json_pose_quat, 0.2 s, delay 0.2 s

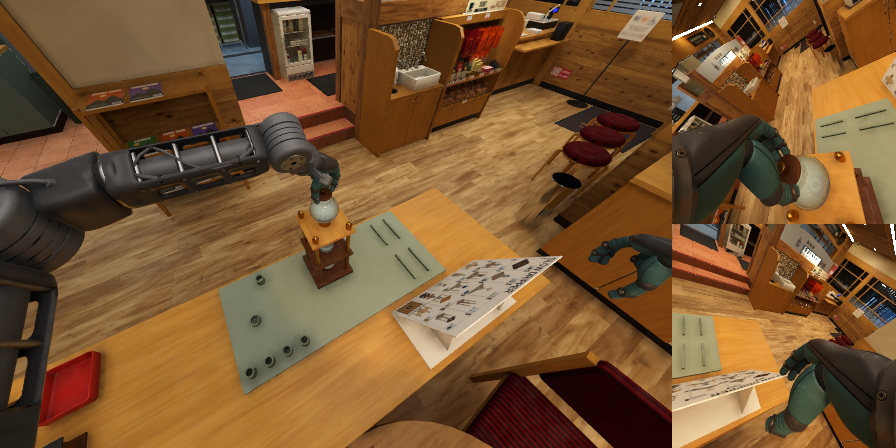R 536 -458 411, 0 0 -100, 99 -11 0, 62, tips 15 8 125, 23 85 126, 6 85 126, -10 41 66. L 641 140 408, 3 9 -100, -94 33 1, 42, tips 15 -18 124, 24 -74 125, 6 -75 125, -10 -43 56. Head 13 52. Camera 234 16 813, 61 13 -78, 22 -98 0
{"right": {"position": [0.536, -0.458, 0.411], "rotation": [0.001, -0.745, -0.668, 0.002], "gripper": 0.062, "thumb": [0.015, 0.008, 0.125], "index": [0.023, 0.085, 0.126], "middle": [0.006, 0.085, 0.126], "ring": [-0.010, 0.041, 0.066]}, "left": {"position": [0.641, 0.140, 0.408], "rotation": [0.039, -0.577, 0.815, 0.031], "gripper": 0.042, "thumb": [0.015, -0.018, 0.124], "index": [0.024, -0.074, 0.125], "middle": [0.006, -0.075, 0.125], "ring": [-0.010, -0.043, 0.056]}, "head": [0.219, 0.901]}

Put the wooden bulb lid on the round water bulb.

{"right": {"thumb": [0.015, 0.009, 0.125]}, "left": {"position": [0.641, 0.140, 0.400], "rotation": [0.039, -0.577, 0.815, 0.030], "gripper": 0.027, "thumb": [0.016, -0.029, 0.122], "index": [0.023, -0.070, 0.124], "middle": [0.006, -0.069, 0.124]}, "head": [0.216, 0.903]}
